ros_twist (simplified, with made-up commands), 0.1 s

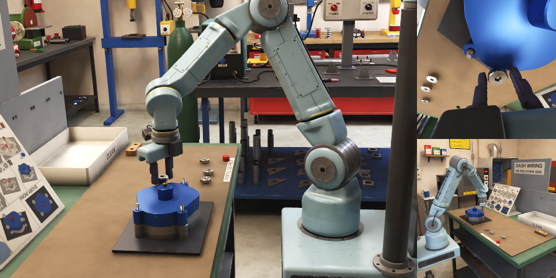R 469 54 102, 1 0 -100, 56 83 0, 37. Base. Camera 203 1221 563, 13 -95 -30, -99 -13 -3

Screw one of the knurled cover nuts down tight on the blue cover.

twist: {linear: {x: 0.025, y: -0.004, z: -0.004}, angular: {x: -0.01, y: -0.01, z: 1.21}}
gripper: {position: 0.037}
cmd_vel: {linear: {x: 0.000, y: 0.000}, angular: {z: 0.00}}
